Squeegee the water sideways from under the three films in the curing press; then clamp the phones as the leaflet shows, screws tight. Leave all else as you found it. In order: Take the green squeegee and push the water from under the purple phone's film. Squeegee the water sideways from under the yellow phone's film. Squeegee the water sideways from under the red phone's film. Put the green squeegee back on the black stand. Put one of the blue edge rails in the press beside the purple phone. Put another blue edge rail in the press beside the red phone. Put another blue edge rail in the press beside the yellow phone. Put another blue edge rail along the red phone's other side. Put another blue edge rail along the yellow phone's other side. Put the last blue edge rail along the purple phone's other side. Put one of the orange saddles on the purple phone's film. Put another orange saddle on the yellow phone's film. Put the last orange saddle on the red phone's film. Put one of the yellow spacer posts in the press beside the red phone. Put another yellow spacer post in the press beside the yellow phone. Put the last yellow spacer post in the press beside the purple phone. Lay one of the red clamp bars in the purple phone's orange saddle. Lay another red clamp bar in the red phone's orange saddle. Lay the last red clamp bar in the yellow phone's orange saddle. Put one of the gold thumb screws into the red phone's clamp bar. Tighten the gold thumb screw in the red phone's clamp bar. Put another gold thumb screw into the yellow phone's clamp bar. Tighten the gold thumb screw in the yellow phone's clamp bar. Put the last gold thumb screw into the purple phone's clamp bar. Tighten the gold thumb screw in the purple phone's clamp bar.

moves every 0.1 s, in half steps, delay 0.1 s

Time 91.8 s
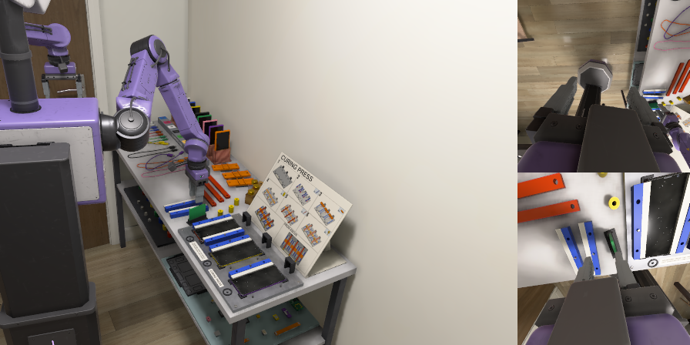C528 R457706585501600500552499415041e416578583 L339633611500600500595500531094e309564534

R439552567e465542519
R464554540e493544521
R484542517e506532517
Re509516509
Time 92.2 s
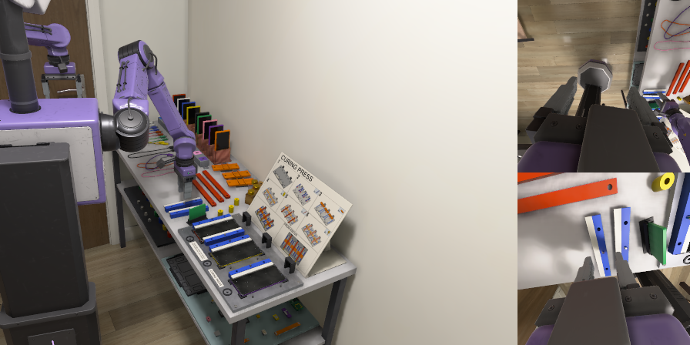C528 R448714596500600499552499415041e412584586 L339633612500600500595500531094e309564534

hold
R498502501
hold
hold
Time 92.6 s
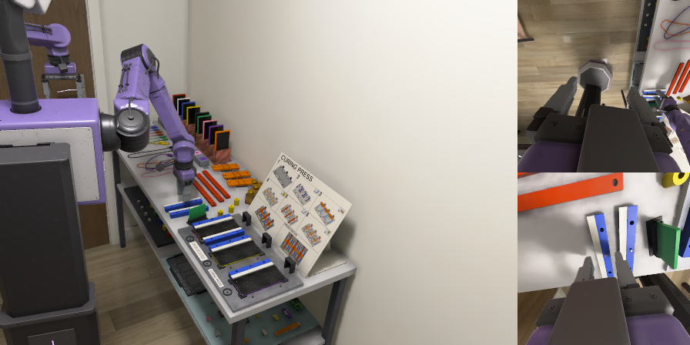C528 R447716597500600500552500414041e413585587 L339633611500600500595500531094e309564534

R500516500500500500496
R498532501
R498546501
R500546500e515538517
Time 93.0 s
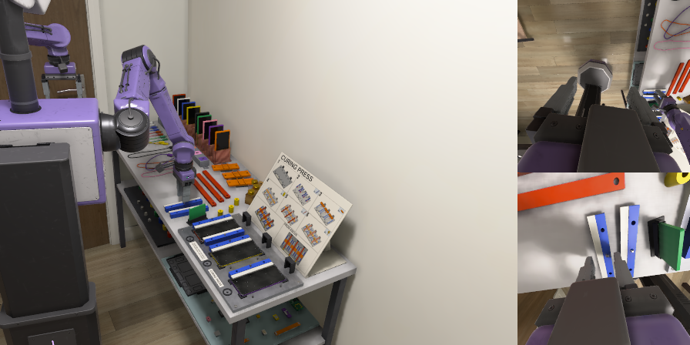C528 R447719597500600500552500414037e414588588 L339633611500600500595500531094e309564534

R500534500
hold
hold
hold
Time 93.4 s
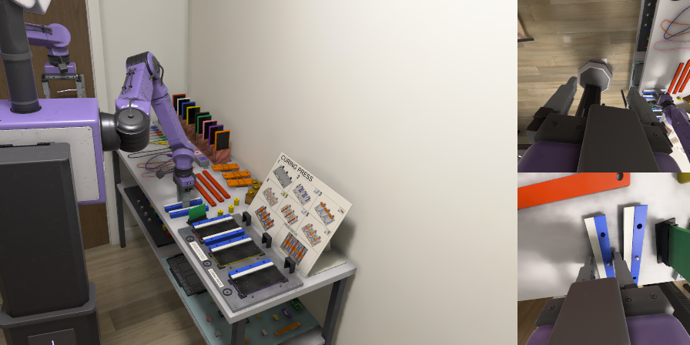C528 R447724597500600500552500414037e416592590 L339633611500600500595500531094e309564534

hold
hold
R500500500500500500463
hold
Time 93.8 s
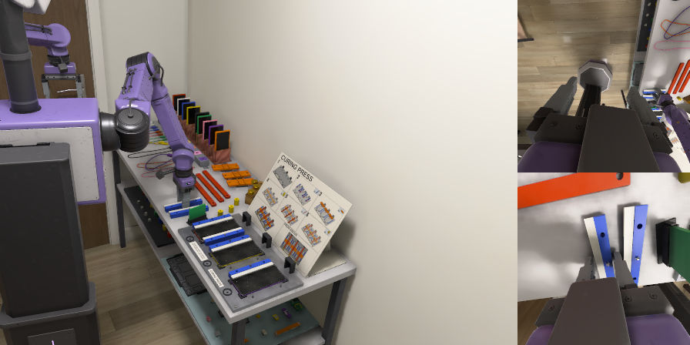C528 R447724597500600500552500414028e416592590 L339633611500600500595500531094e309564534

hold
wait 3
R500476500500498500500
R500450500500496500500
R498418501
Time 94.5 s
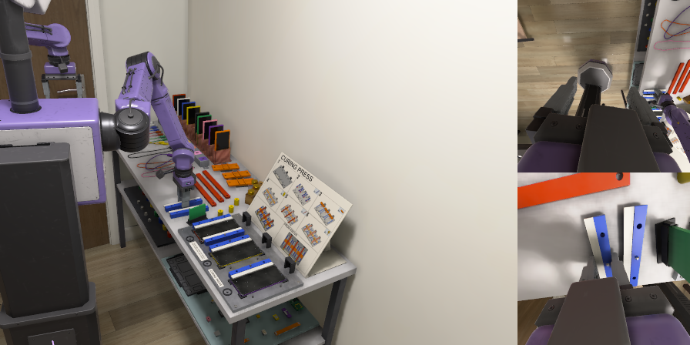C528 R447722597500600500553500415028e415589589 L339633612500600500595500531094e309564534

R501396497e459424458
R508390485e460420450
R523394469500500500500e474426451
R548420439e510438462
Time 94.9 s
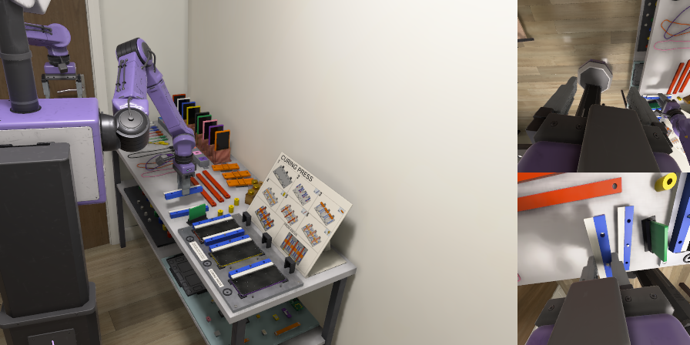C528 R448707596500600500553500415028e410580584 L339633611500600500595500531094e309564534

R572446410e548452475
R589472386e582468487
R598488372e603480492
R601498364e613494494
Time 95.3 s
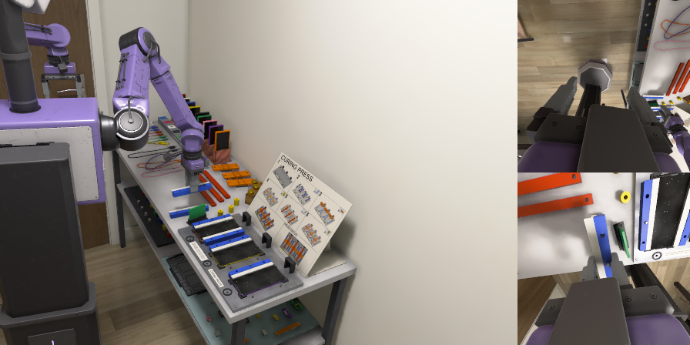C528 R460698580500600501553501415028e420570578 L339633611500600500595500531094e309564534

R602500362e615506493
R602500362e612516492
R603500363e611524490
R603500363e612532488
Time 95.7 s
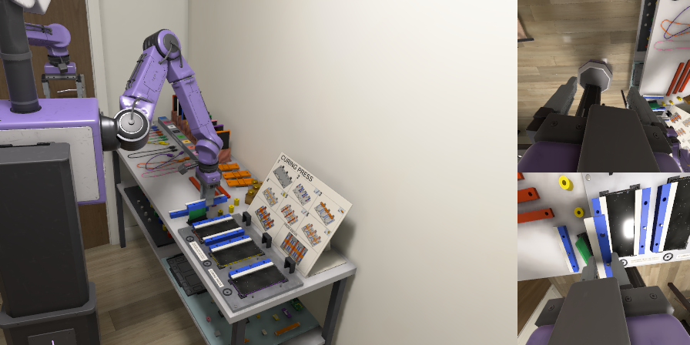C528 R476698559499600501553501415028e438571577 L339633611500600500595500531094e309564534

R604500363e612540483
R604500363e611544477
R605500364e610552471
R602506366e610558465
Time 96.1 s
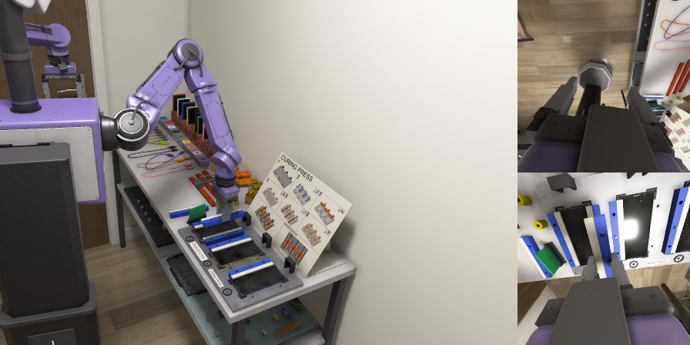C528 R492699538499600501553501415028e456578574 L339633611500600500595500531094e309564534

R596518373
R580542394
R560564422
R535574454
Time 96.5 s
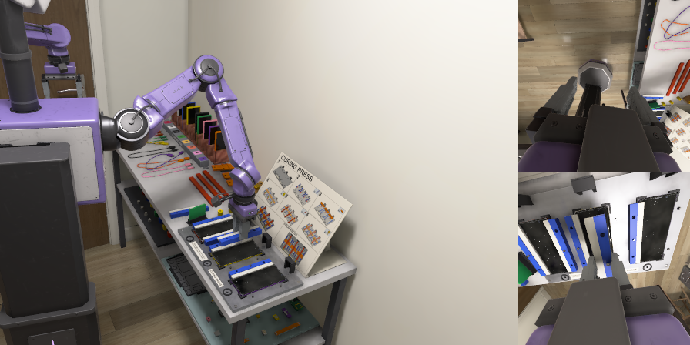C528 R506704520499600501553501415028e472588567 L339633611500600500595500531094e309564534

R518570478
R506550495
hold
hold
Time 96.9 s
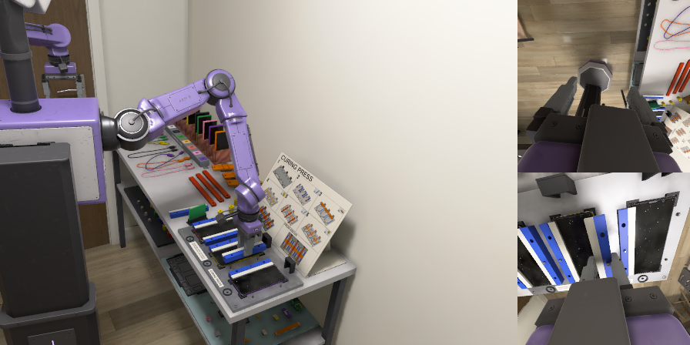C528 R508713517500600500553500415028e478594563 L339633611500600500595500531094e309564534

hold
hold
R499518498500502500500
R499534498
R499540498500504500500
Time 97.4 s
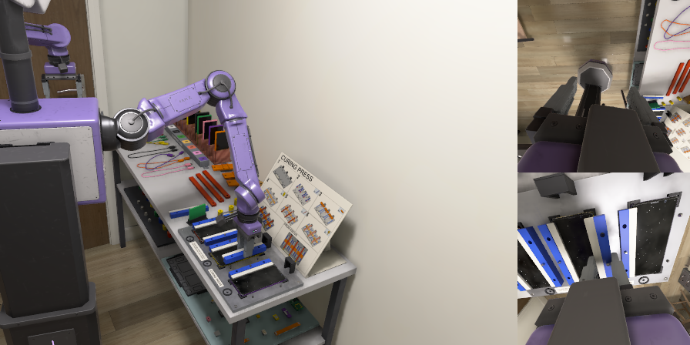C528 R508714517500600500553500415028e479595562 L339633611500600500595500531094e309564534

R500534500
R500526500
R498522501
hold
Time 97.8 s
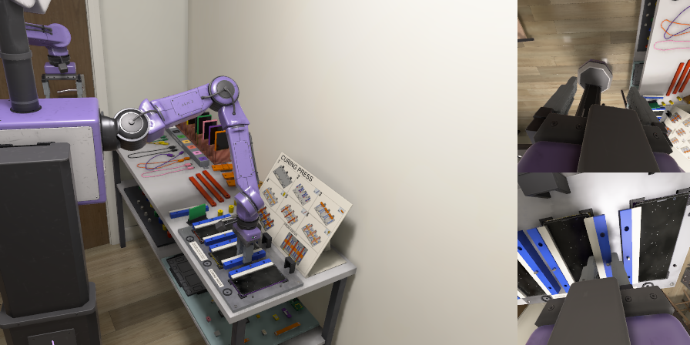C528 R508720517500600500552500414028e481598560 L340633611500600500595500531094e309564534

R500508500
hold
hold
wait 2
R500502500500500500510
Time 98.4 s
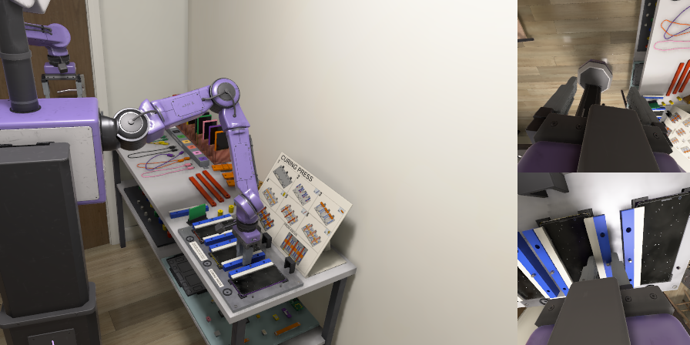C528 R508721517500600500552500414028e482599559 L339633611500600500595500531094e309564534

R500502500500500500508
hold
hold
hold
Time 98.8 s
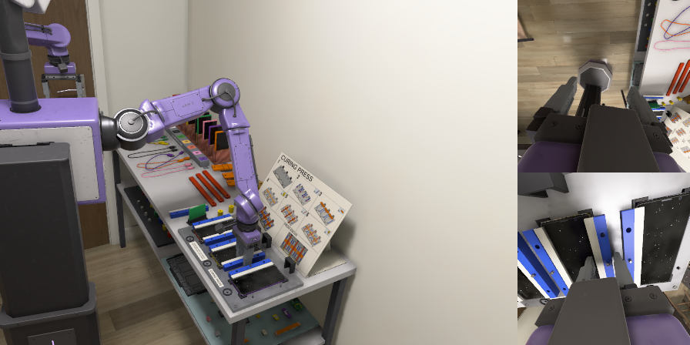C528 R508721517500600500552500414036e482599559 L339633611500600500595500531094e309564534

hold
R500478500
R500452500
R500420500
R494402505
R476400525
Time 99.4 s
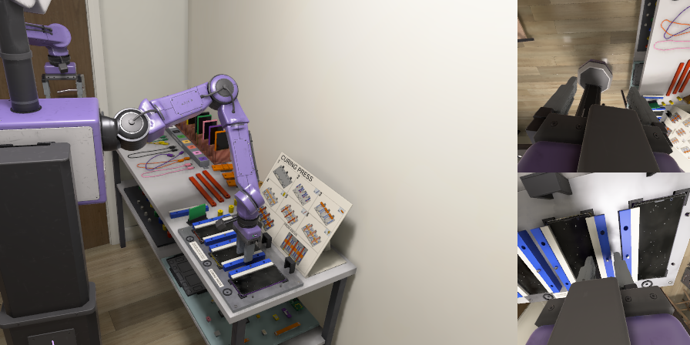C528 R508714517500600500552500414036e477593563 L340633611500600500595500531094e309564534

R458414551500500500505
R436440582
R417466607500504500500
R403484621500508500500e394442543
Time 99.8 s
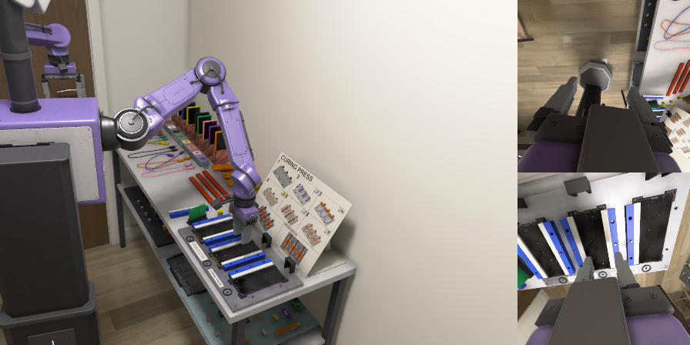C528 R502701526501600500552500414041e464582570 L339633611500600500595500531094e309564534

R398494628501512502500e392452539
R396498629501506502500e391456531
R394500629
R394500629
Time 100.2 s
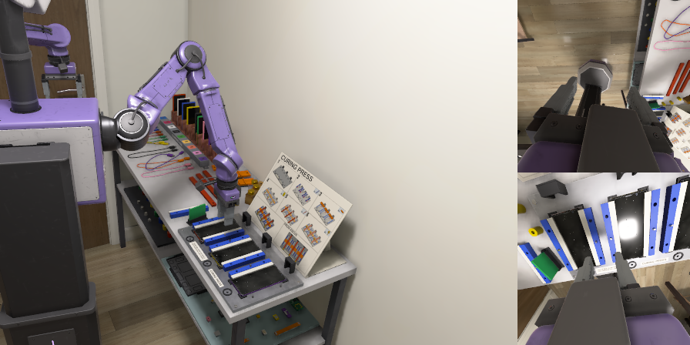C528 R486700546500600500548500412041e447574576 L339633611500600500595500531094e309564534

R396500629500502500500
R397500630501504502500e394478511
R397502630e393488512
R400510624e401504515
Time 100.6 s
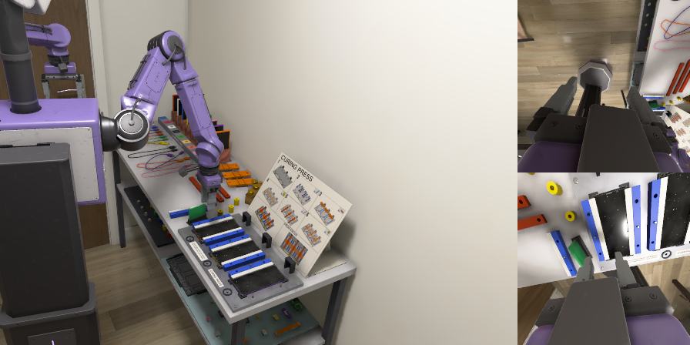C528 R470700566501600500546500411041e430570578 L339633611500600500595500531094e309564534

R407524614
R427552589
R449574565
R473582535
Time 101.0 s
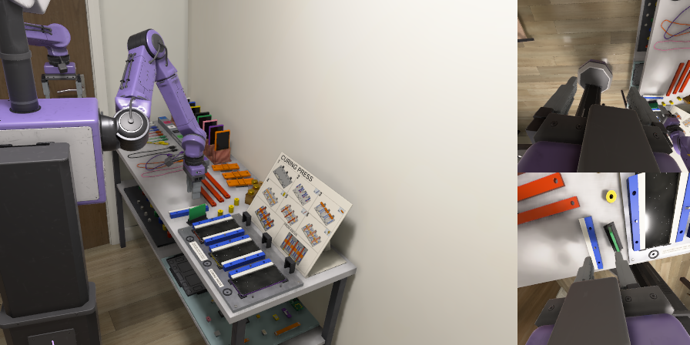C528 R456704583500600500546500411041e421575582 L339633611500600500595500531094e309564534

R489574519e532556533
R496550506e524540522
R499526503500500500500e512522512
Re506508504
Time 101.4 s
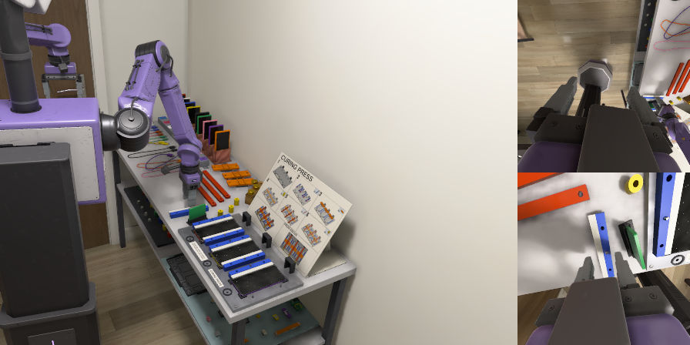C528 R454715586500600500546500411041e425582586 L340633612500600500595500531094e309564534

hold
hold
hold
R502518499
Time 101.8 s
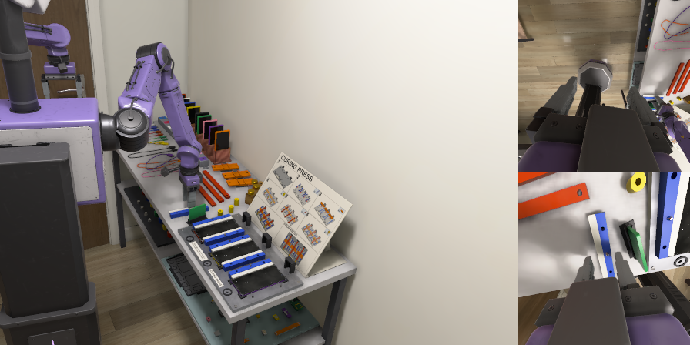C528 R454716587500600500546500411041e425582586 L339633611500600500595500531094e309564534

R502534499
R501546497
R500546500
R500534500
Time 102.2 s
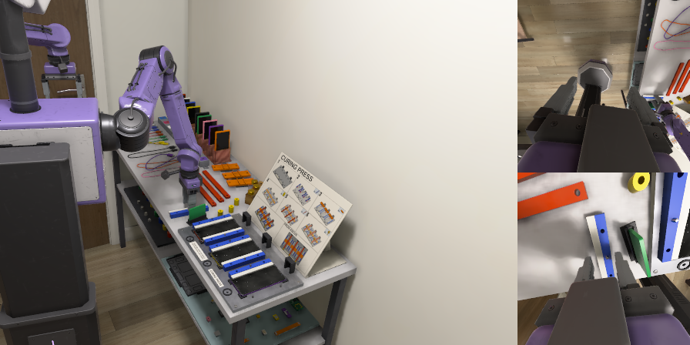C528 R454721586500600500546500411041e428587588 L339633611500600500595500531094e309564534

hold
hold
hold
hold
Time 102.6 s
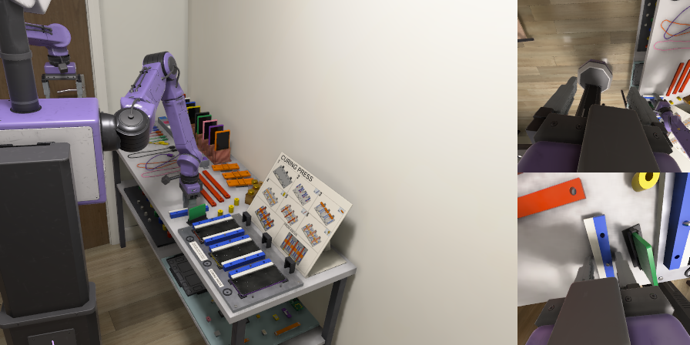C528 R454724586500600500546500411041e429589589 L339633611500600500595500531094e309564534

hold
R500500500500500500460
hold
hold
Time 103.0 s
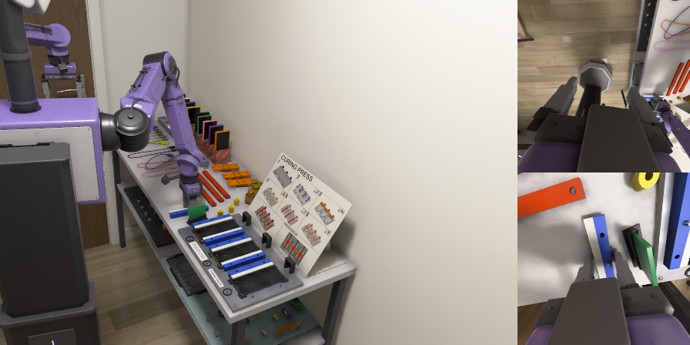C528 R454724586500600500546500411028e429589589 L339633611500600500595500531094e309564534

hold
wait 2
R500476500500496500500
R500450500500494500500e481458483
R500420500500494500500e465432470
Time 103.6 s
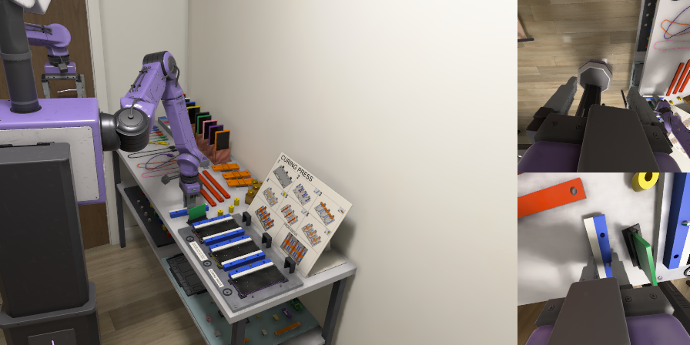C528 R454722587500600500547500412028e428587588 L339633612500600500595500531094e309564534

R501400497e451420459
R506392486500498500500e450418453
R519396471e459424451
R541418442e495440458
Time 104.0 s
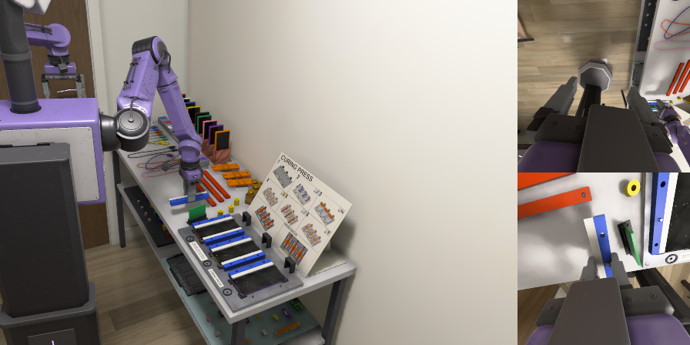C528 R455706585500600500549500413028e421574581 L339633611500600500595500531094e309564534

R564444413e537456466
R581470387e576474474
R592486373e597490480
R595496367e606504484
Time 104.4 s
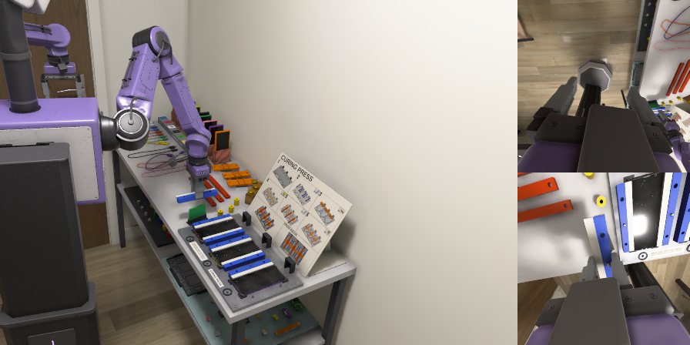C528 R466698570499600500549501413028e430568576 L339633611500600500595500531094e309564534

R596500364e607516486
R596500364e606526484
R598500363e603534483
R598500363e601542480
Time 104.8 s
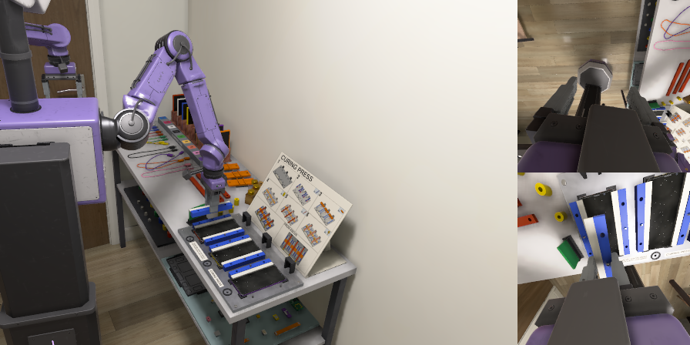C528 R479698552499600500549501413028e443570574 L339633611500600500595500531094e309564534

R600500362e601548475
R600500362e601552469
R598500363e600556463
R598500363e597560457
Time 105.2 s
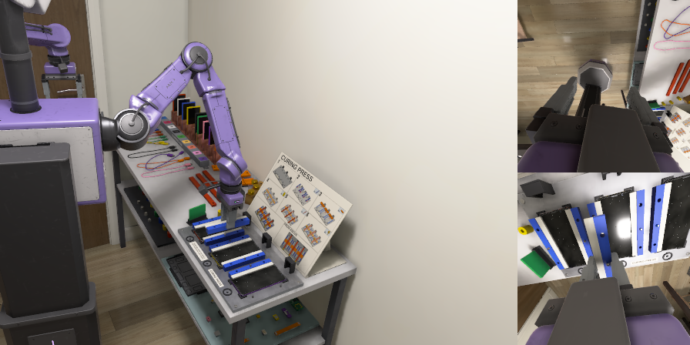C528 R496699528499600501549501413028e463579569 L339633611500600500595500531094e309564534

R598498363e594566450
R598498363
R596500364
R594508368
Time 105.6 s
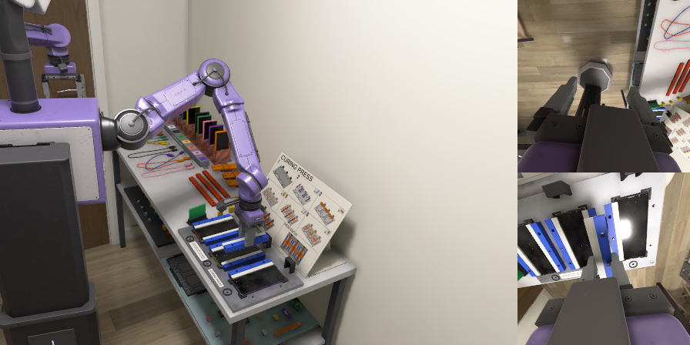C528 R512699507499600500549501413028e477589560 L339633611500600500595500531094e309564534

R589520377
R572544401
R554566427
R531576458
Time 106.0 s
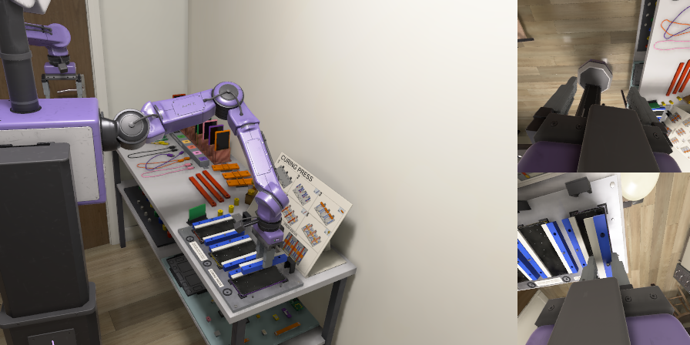C528 R524704490499600500549501413028e488603550 L339633611500600500595500531094e309564534

R515570481
R505550496
hold
hold
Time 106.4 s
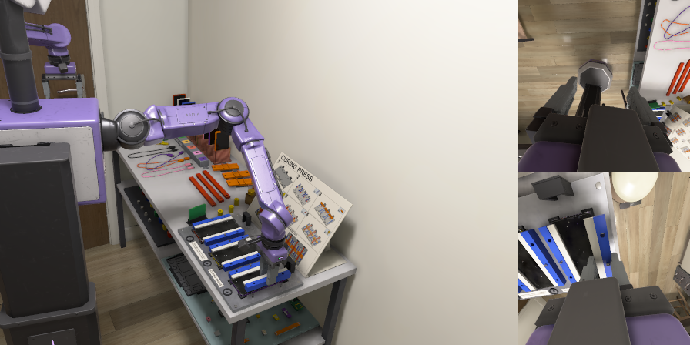C528 R526713487500600500549500413028e490609546 L339633611500600500595500531094e309564534

hold
hold
R500516500500498500500
R500532500500494500500
R500540500
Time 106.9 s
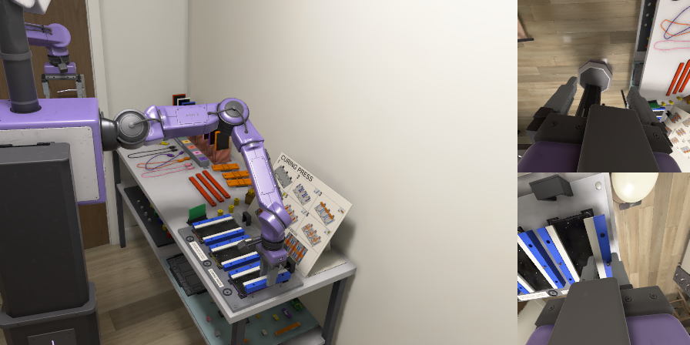C528 R526714487500600500549500413028e491610545 L339633611500600500595500531094e309564534

R502536499
R500528500
R500522500
hold
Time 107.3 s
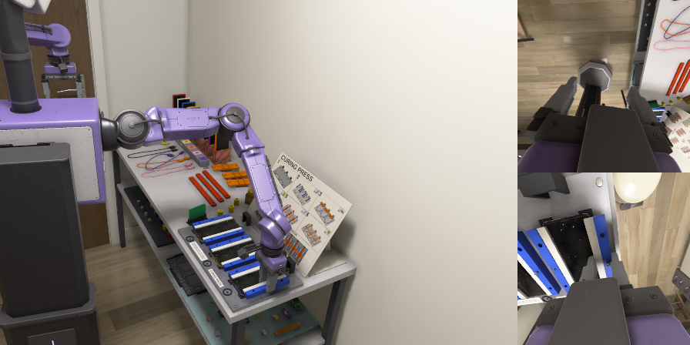C528 R526720487500600500551500414028e491613543 L339633611500600500595500531094e309564534

R500508500
hold
hold
R500502500500500500510
R500502500500500500508
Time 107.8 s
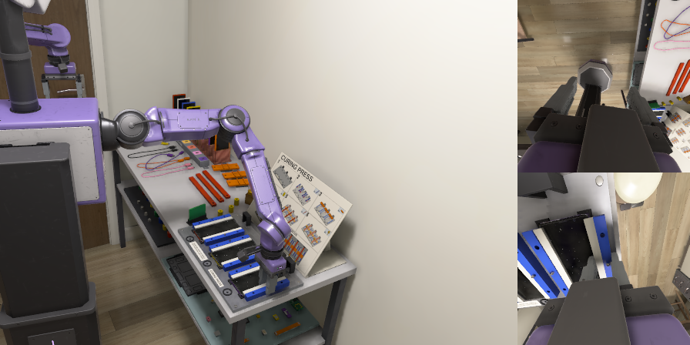C528 R526721487500600500551500414028e491614543 L339633611500600500595500531094e309564534

hold
hold
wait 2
R500484500
R500466500
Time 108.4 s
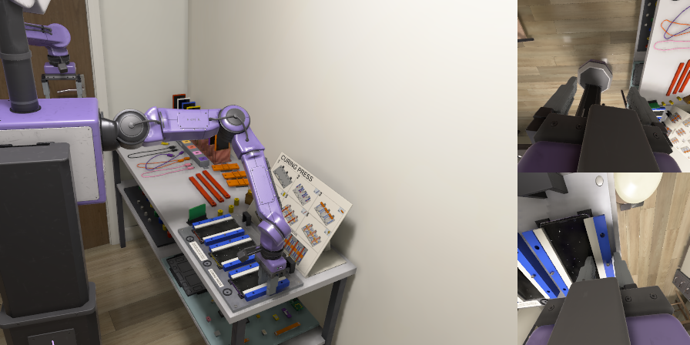C528 R526721487500600500551500414036e491614543 L339633611500600500595500531094e309564534

R500440500
R500424500
R498424501
R500436500
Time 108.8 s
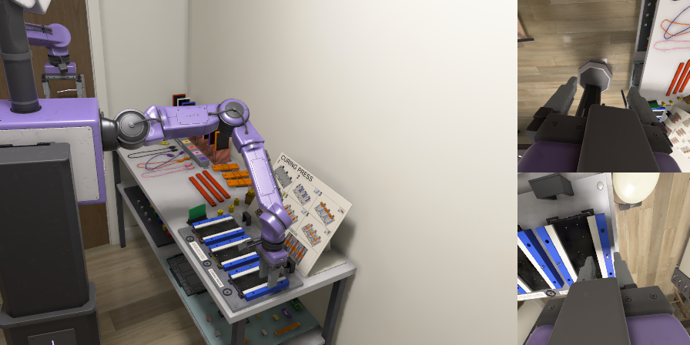C528 R526711487500600500551500414036e490608546 L339633611500600500595500531094e309564534

R500460500
R499480498
hold
hold
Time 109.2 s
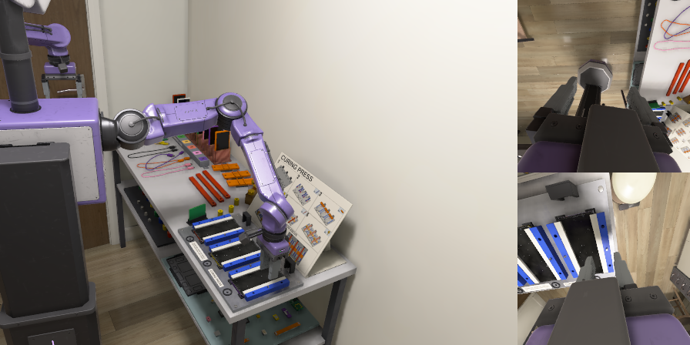C528 R526706487500600500551500414036e489606548 L339633611500600500595500531094e309564534

hold
B504500500
B515500500
B530500501
B544501507
